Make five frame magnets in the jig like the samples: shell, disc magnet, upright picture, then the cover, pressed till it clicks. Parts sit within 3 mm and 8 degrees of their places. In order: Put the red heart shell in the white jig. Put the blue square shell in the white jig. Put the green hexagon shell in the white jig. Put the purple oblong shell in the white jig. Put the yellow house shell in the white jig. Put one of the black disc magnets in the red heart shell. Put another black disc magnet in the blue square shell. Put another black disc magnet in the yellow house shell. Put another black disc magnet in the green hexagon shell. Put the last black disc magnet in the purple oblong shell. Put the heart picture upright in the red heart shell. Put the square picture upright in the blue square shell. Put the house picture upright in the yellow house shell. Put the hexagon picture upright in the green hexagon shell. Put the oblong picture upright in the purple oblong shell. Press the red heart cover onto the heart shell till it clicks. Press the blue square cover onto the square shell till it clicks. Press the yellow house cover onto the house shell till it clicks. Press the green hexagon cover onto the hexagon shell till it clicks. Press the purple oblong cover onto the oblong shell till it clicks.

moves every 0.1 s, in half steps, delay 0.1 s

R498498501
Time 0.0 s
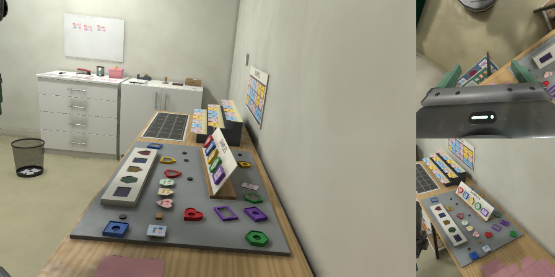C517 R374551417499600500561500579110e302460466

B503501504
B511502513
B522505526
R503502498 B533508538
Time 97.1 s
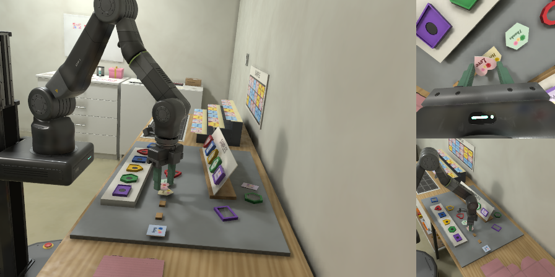C517 R475608476500600500558501581048e428481511

R459480617
R458486616
R459488614
R459490614
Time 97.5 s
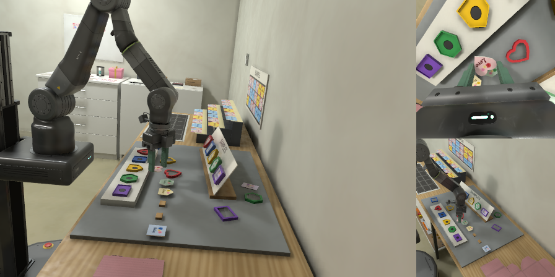C517 R467605501500600499558501581048e419472525

R459494617
R459498617
R459500614
R459502614
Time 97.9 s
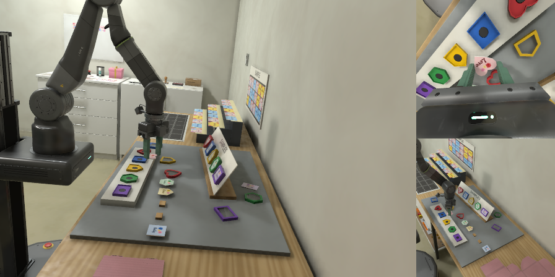C517 R458604526500600499558501581048e411467538

R461506613
R463508604
R470510586
R479512559
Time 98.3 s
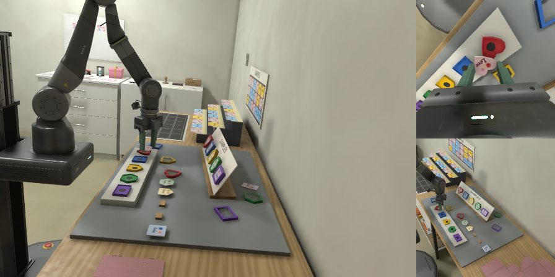C517 R450605548500600499558501581048e406466549

R488512534
R495506514
R498500504
hold
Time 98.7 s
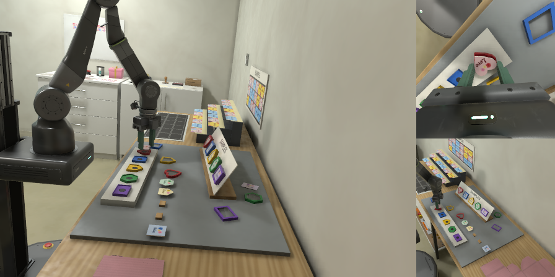C517 R448607555500600499558501581048e405466554

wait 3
R500500497
hold
hold
R499500498
hold
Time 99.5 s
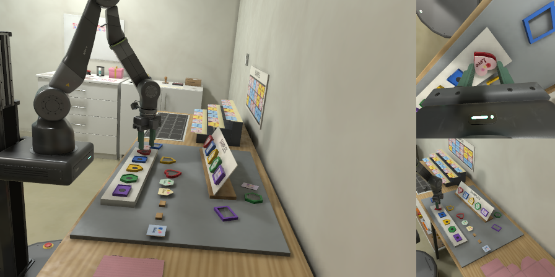C517 R448607555500600500558500581048e406466554

hold
R499508498
R499514498
R499516498
R497512500502500499510
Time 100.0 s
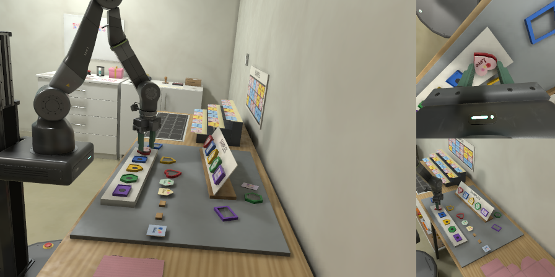C517 R448609555500600500558501581048e407467554

R497506500502500499508
hold
hold
hold
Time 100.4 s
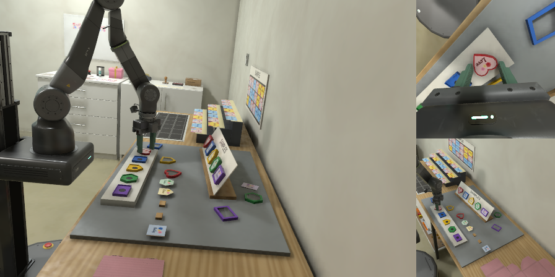C517 R448611555500600500558500581057e409468555

hold
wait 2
R502486496
R502474486500500500503
R509474456500494500500
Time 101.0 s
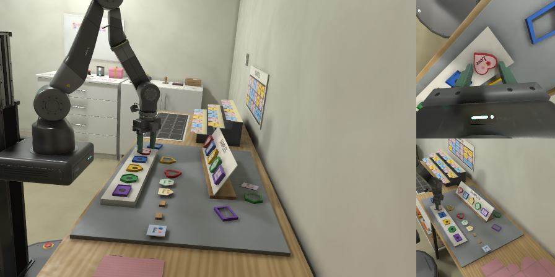C517 R449609554500600500558500581056e408468555

R518482421500488500500
R526486392500486500500
R528488378499484498500
R528490373497482500500
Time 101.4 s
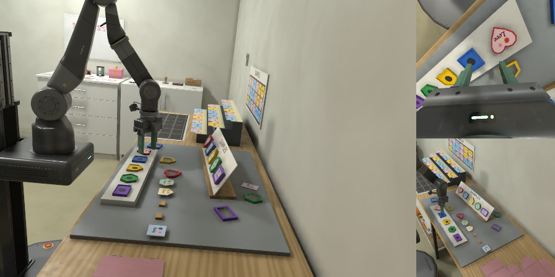C517 R453605536500600501552499586059e407466545

R527490374497482500500
R530492374497482500500
R528494373499482498500
R528498373500482500500
